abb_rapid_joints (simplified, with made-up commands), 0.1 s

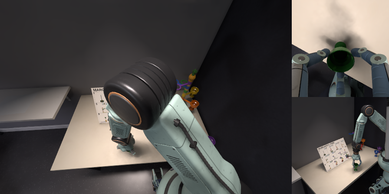R joints -52 38 127 -24 13 158, 212 304 76, 0 0 -100, 13 -99 0, 53, tips 0 -34 147, 30 17 147, -29 18 147. Torso joints 297. Base. Camera 46 205 802, 62 -4 -79, -6 -100 0
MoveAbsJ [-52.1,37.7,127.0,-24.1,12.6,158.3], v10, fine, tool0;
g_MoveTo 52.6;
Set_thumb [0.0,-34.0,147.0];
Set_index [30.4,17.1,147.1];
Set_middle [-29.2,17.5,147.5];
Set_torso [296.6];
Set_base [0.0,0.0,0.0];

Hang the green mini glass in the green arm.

MoveAbsJ [-52.2,36.3,127.5,-22.6,13.5,156.8], v60, fine, tool0;
g_MoveTo 38.2;
Set_thumb [0.0,-30.3,146.0];
Set_index [23.0,14.3,145.2];
Set_middle [-22.0,14.5,145.6];
